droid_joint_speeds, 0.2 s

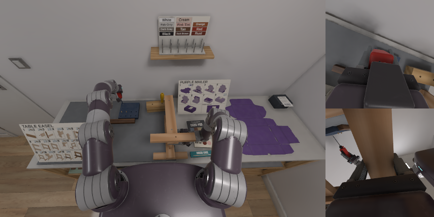R joints 17 71 46 62 -108 -90 3, 358 -56 156, -2 100 0, -100 -2 6, 70. L joints 13 74 6 44 -1 21 0, 732 340 207, 56 13 -82, 22 -98 -1, 46. Torso joints 857. Base. Head -1 53. Camera 18 -2 925, 60 -1 -80, -2 -100 0

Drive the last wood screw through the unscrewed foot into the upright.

[0.00, 0.00, 0.00, 0.00, 0.00, 0.00, 0.00, 0.36, 0.00, 0.00, 0.00, 0.00, 0.00, 0.00, 0.00, 0.61, 0.000, 0.000, 0.000, 0.00, 0.00, 0.00]
